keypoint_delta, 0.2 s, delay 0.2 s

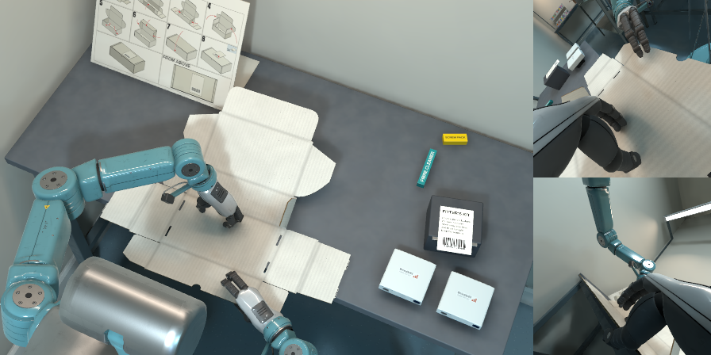R -98 1634 701, -46 65 60, -39 -76 52, 47, tips 17 15 124, 21 77 125, 4 77 126. L -145 1627 897, -22 96 17, -88 -27 38, 50, tips 15 -15 124, 21 -80 125, 4 -80 125. Base. Camera 2454, -1 85 52, 100 1 0

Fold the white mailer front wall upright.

R512442540500508481491522476t497503500i500500500m500501500 L500518500484492506499503500i499482500m500500500 B500500500
